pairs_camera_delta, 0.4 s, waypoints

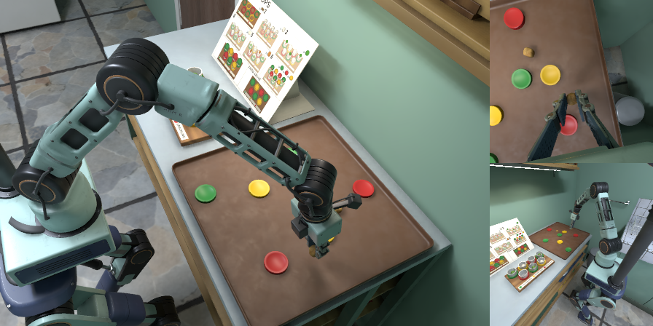R 167 194 947, 15 56 81, 50 67 -55, 22. Base. Camera 918, 4 -65 -76

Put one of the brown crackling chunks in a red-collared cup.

position x=-36 y=-79 z=+1 rotation rx=+0.3 ry=-6.0 rz=-6.9 grip=-3 | base forward=+0 left=+0 turn_left=+0.0
